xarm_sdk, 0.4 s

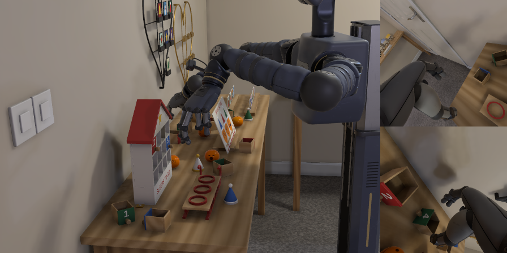R 503 -498 91, -21 -53 -82, 94 -35 -1, 72, tips 15 3 124, 24 90 125, 7 91 125, -10 40 66, -22 39 59. L 501 339 268, 0 0 -100, -71 -71 0, 72, tips 15 -3 124, 24 -90 125, 7 -90 125, -10 -40 66, -21 -39 59. Base. Camera 593 1575 667, -6 -96 -29, -100 7 -4
right.set_servo_cartesian([503.3, -497.7, 91.2, -179.5, 34.9, 69.5])
right.set_gripper_position(638)
right.move_thumb(14.8, 3.4, 124.3)
right.move_index(23.6, 90.1, 125.5)
right.move_middle(6.6, 90.8, 125.5)
right.move_ring(-9.7, 40.1, 66.0)
right.move_little(-21.6, 38.5, 59.2)
left.set_servo_cartesian([501.0, 338.8, 268.5, 179.9, -0.1, -44.8])
left.set_gripper_position(635)
left.move_thumb(14.7, -3.3, 124.2)
left.move_index(24.0, -90.3, 125.4)
left.move_middle(6.6, -89.8, 125.2)
left.move_ring(-9.8, -40.3, 65.9)
left.move_little(-21.1, -39.5, 59.5)
base.move(0.0, 0.0, 0.0)

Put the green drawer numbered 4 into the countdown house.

right.set_servo_cartesian([496.3, -526.6, 74.8, -179.8, 34.9, 62.5])
right.set_gripper_position(636)
right.move_thumb(15.0, 2.7, 124.3)
right.move_index(23.6, 90.0, 125.5)
right.move_middle(6.3, 91.1, 125.5)
right.move_ring(-9.7, 40.2, 65.6)
right.move_little(-21.2, 38.6, 58.6)
left.set_servo_cartesian([501.6, 338.9, 268.4, 179.9, -0.1, -44.8])
left.move_thumb(14.8, -3.0, 124.3)
left.move_middle(6.6, -89.9, 125.2)
left.move_ring(-9.9, -40.2, 65.6)
left.move_little(-20.8, -39.5, 59.5)
base.move(-0.1, 0.0, 0.0)
